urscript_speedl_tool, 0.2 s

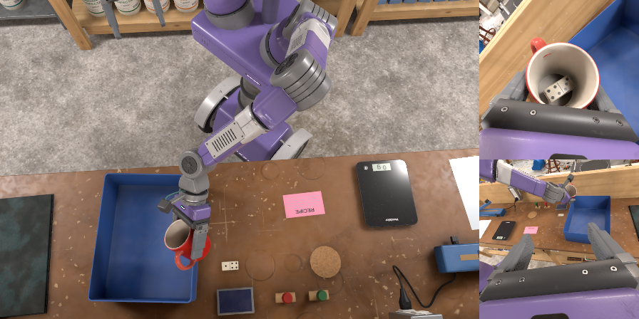R -225 715 560, 30 46 -84, -95 2 -32, 94. L -129 966 101, -16 60 -78, -63 55 55, 83. Camera 1207, 0 95 32, 100 -1 0

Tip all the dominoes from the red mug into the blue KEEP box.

speedl(in_tool([0.000, 0.000, 0.000, 0.00, 0.00, 0.00]), a=5) # right
rq_move(0) # right
speedl(in_tool([0.134, 0.044, 0.008, 0.42, -0.07, 0.59]), a=5) # left
rq_move(57) # left
